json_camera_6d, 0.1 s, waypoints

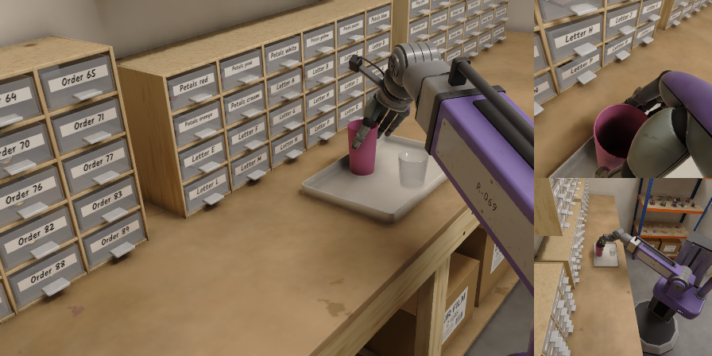R 188 -86 1090, -39 75 53, 36 -40 84, 68, tips 15 6 122, 21 89 123, 4 89 123, -12 89 120, -28 90 104. Camera 510, -7 -89 -45
{"arm": {"position": [0.188, -0.086, 1.090], "rotation": [-0.845, -0.521, 0.118, 0.364, -0.399, 0.842], "gripper": 0.068, "thumb": [0.015, 0.006, 0.122], "index": [0.021, 0.089, 0.123], "middle": [0.004, 0.089, 0.123], "ring": [-0.012, 0.089, 0.120], "little": [-0.028, 0.090, 0.104]}}

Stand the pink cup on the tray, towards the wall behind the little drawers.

{"arm": {"position": [0.196, -0.101, 1.080], "rotation": [-0.845, -0.521, 0.118, 0.364, -0.399, 0.842], "gripper": 0.071, "thumb": [0.015, 0.003, 0.122], "index": [0.021, 0.092, 0.122], "middle": [0.004, 0.092, 0.123], "ring": [-0.012, 0.092, 0.120], "little": [-0.028, 0.092, 0.103]}}
